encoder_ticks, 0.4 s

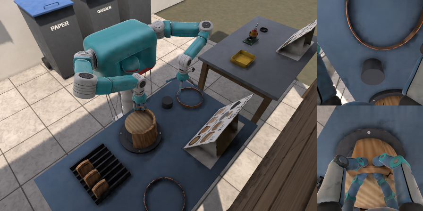R joints 103 49 -100 126 95 -64 91, 338 -132 155, 0 0 -100, 100 3 0, 15, tips 0 -14 120, 15 0 121, 0 14 120, -14 0 120. L joints 79 64 -83 128 -96 77 116, 354 217 125, 1 0 -100, 82 57 1, 126, tips 0 105 99, 104 0 100, 0 -104 100, -104 0 100. Torso joints 441. Base. Camera 972 -570 1067, -48 44 -76, 67 74 1
3225,2607,909,3478,3129,1317,3089,15,0,-14,120,15,0,121,0,14,120,-14,0,120,2946,2774,1104,3503,958,2919,3364,126,0,105,99,104,0,100,0,-104,100,-104,0,100,441,0,0,2048

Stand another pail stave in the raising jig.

3212,2621,909,3469,3133,1324,3062,0,0,3,110,-14,0,99,2,-9,104,10,0,104,2946,2774,1104,3503,958,2919,3364,126,0,105,99,105,0,99,0,-106,98,-106,0,98,441,0,0,2048
